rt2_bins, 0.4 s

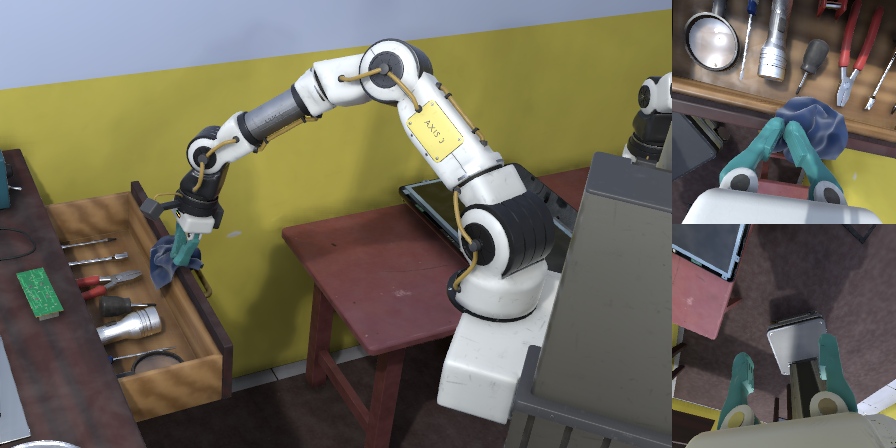R 445 8 390, 0 0 -100, 0 -100 0, 72. L 89 681 292, -19 18 -97, 71 71 0, 1. Camera -1049 112 1226, 80 22 -56, 32 -94 9

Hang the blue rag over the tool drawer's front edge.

0 128 128 128 128 128 128 0 114 117 137 128 128 128 249
